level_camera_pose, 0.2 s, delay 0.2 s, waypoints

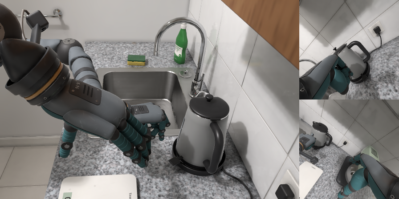R -57 302 277, 0 100 0, 100 0 9, 96, tips 15 -12 123, 21 106 124, 4 106 125, -13 107 122, -28 104 102. L 58 521 535, 39 91 14, -87 41 -27, 0, tips 21 -44 80, 18 -46 124, 6 -44 74, -10 -40 66, -22 -39 60. Camera 674, 3 59 81, 100 -5 0
R486575319500600500600500509096t500500500i500500500m500500500r500500500l500500500 L515630384539591514413541473000t500500500i500500500m500500500r500500500l500500500

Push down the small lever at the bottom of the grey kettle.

L523643384546587517418549470000i500497501m500500501
